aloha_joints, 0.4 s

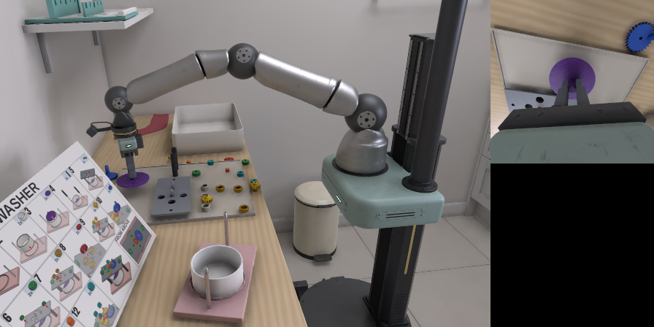R joints 19 63 34 53 -32 72 -6, 730 -55 876, 0 0 -100, 27 -96 0, 14. Torso joints 485. Base. Camera 489 995 1372, -9 -90 -42, -99 11 -3
[0.330, 1.092, 0.598, 0.931, -0.552, 1.254, -0.112, 0.12, 0.485, 0.000, 0.000, 0.000]

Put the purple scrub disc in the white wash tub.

[0.311, 0.940, 0.637, 1.162, -0.532, 1.204, -0.014, 0.00, 0.484, 0.000, 0.000, 0.000]
